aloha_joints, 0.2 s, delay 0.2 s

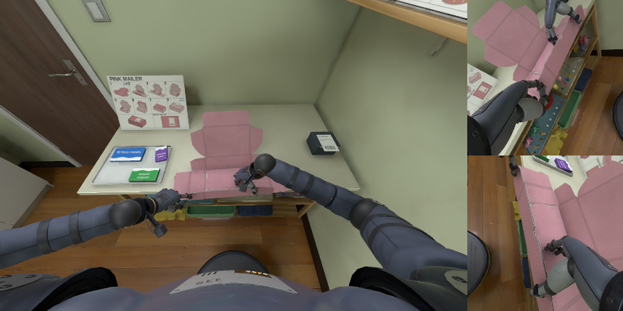R joints 37 29 -63 104 41 -74 12, 438 -57 812, -17 -21 -96, 63 73 -27, 88, tips 15 -2 125, 21 98 126, 4 105 125, -12 101 121, -28 101 104. L joints 17 73 -63 132 17 -41 46, 342 225 828, 0 1 -100, -85 52 0, 0, tips 33 -78 94, 29 -110 121, 5 -41 64, -10 -38 59, -22 -38 55. Torso joints 745. Base. Head 0 52. Camera 125 1 1450, 62 0 -79, 0 -100 0
[0.291, 1.279, -1.106, 2.296, 0.304, -0.719, 0.802, 0.00, 0.033, -0.078, 0.094, 0.029, -0.110, 0.121, 0.005, -0.041, 0.064, -0.010, -0.038, 0.059, -0.022, -0.038, 0.055, 0.646, 0.505, -1.106, 1.809, 0.714, -1.297, 0.213, 0.92, 0.015, -0.002, 0.125, 0.021, 0.098, 0.126, 0.004, 0.105, 0.125, -0.012, 0.101, 0.121, -0.028, 0.101, 0.104, 0.745, 0.000, 0.000, 0.000, -0.001, 0.907]

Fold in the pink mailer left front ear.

[0.553, 1.220, -1.208, 2.100, 0.797, -0.603, 0.253, 0.00, 0.033, -0.078, 0.094, 0.029, -0.109, 0.122, 0.005, -0.041, 0.063, -0.010, -0.038, 0.059, -0.022, -0.038, 0.055, 0.650, 0.498, -1.112, 1.790, 0.723, -1.310, 0.208, 0.87, 0.015, -0.003, 0.125, 0.021, 0.095, 0.126, 0.004, 0.096, 0.125, -0.012, 0.093, 0.121, -0.028, 0.094, 0.107, 0.745, 0.000, 0.000, -0.001, -0.003, 0.907]
